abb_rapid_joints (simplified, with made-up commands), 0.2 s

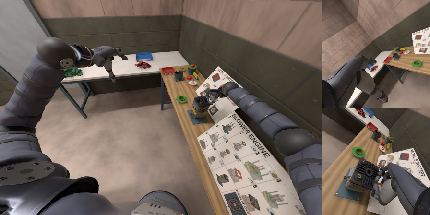R joints 72 21 -74 52 61 -51 17, 745 -149 1031, 0 -1 -100, 96 28 0, 0, tips 17 35 107, 20 55 108, 7 45 69, -10 42 62, -22 41 56. L joints 37 66 -3 128 57 -77 33, 518 330 1326, 47 -4 -88, -88 8 -47, 96, tips 15 13 123, 24 -106 124, 6 -106 126, -10 -40 66, -22 -39 60. Torso joints 844. Base. Camera 127 22 1556, 66 19 -72, 27 -96 0
T_ROB_R: MoveAbsJ [71.8,21.2,-74.0,52.5,60.6,-51.2,17.0], v10, fine, tool0;
T_ROB_R: g_MoveTo 0.0;
T_ROB_R: Set_thumb [16.6,35.2,106.9];
T_ROB_R: Set_index [20.1,55.0,107.9];
T_ROB_R: Set_middle [6.5,44.9,68.8];
T_ROB_R: Set_ring [-9.8,41.9,62.2];
T_ROB_R: Set_little [-21.8,41.0,55.7];
T_ROB_L: MoveAbsJ [36.9,66.1,-2.9,127.9,56.7,-76.8,33.2], v10, fine, tool0;
T_ROB_L: g_MoveTo 96.0;
T_ROB_L: Set_thumb [14.8,12.7,122.8];
T_ROB_L: Set_index [23.9,-106.0,124.2];
T_ROB_L: Set_middle [6.4,-105.9,125.7];
T_ROB_L: Set_ring [-9.7,-40.2,66.1];
T_ROB_L: Set_little [-21.6,-39.0,59.6];
Set_torso [843.6];
Set_base [0.0,0.0,0.0];

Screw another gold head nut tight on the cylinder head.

T_ROB_R: MoveAbsJ [71.8,21.2,-74.0,52.6,60.5,-51.3,17.2], v10, fine, tool0;
T_ROB_R: Set_thumb [19.6,38.2,105.4];
T_ROB_R: Set_index [19.4,53.1,106.4];
T_ROB_R: Set_middle [6.5,44.9,68.0];
T_ROB_R: Set_ring [-9.9,41.9,61.9];
T_ROB_R: Set_little [-21.4,41.0,55.2];
T_ROB_L: MoveAbsJ [36.6,66.2,-2.7,127.9,56.8,-76.6,33.1], v10, fine, tool0;
T_ROB_L: Set_thumb [14.8,12.8,123.1];
T_ROB_L: Set_index [23.8,-106.3,124.2];
T_ROB_L: Set_middle [6.4,-105.7,125.6];
T_ROB_L: Set_ring [-9.8,-40.3,65.4];
T_ROB_L: Set_little [-20.6,-39.1,59.1];
